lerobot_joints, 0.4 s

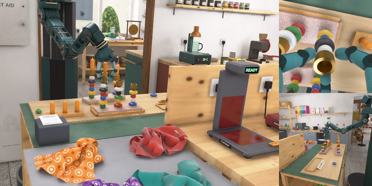R joints -41 57 67 34 -99 133, 479 420 196, 1 -1 -100, 18 -98 1, 37, tips 0 -27 152, 23 13 152, -24 14 152. Torso joints 695. Base. Camera 1950 678 525, -97 -5 -26, -7 100 6
{"j1.pos": -40.7, "j2.pos": 56.6, "j3.pos": 67.2, "j4.pos": 33.6, "j5.pos": -99.3, "j6.pos": 133.2, "grip.pos": 25, "thumb_x.pos": 0.0, "thumb_y.pos": -26.8, "thumb_z.pos": 152.4, "index_x.pos": 22.9, "index_y.pos": 13.2, "index_z.pos": 152.1, "middle_x.pos": -23.7, "middle_y.pos": 13.7, "middle_z.pos": 152.2, "t1.pos": 695.1, "forward.pos": 0.0, "left.pos": 0.0, "turn_left.pos": 0.0}

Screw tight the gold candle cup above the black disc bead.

{"j1.pos": -39.5, "j2.pos": 65.6, "j3.pos": 46.6, "j4.pos": 43.2, "j5.pos": -109.9, "j6.pos": 101.0, "grip.pos": 18, "thumb_x.pos": 0.0, "thumb_y.pos": -20.3, "thumb_z.pos": 152.5, "index_x.pos": 18.9, "index_y.pos": 11.2, "index_z.pos": 152.1, "middle_x.pos": -19.7, "middle_y.pos": 11.7, "middle_z.pos": 152.2, "t1.pos": 695.1, "forward.pos": 0.0, "left.pos": 0.0, "turn_left.pos": 0.0}
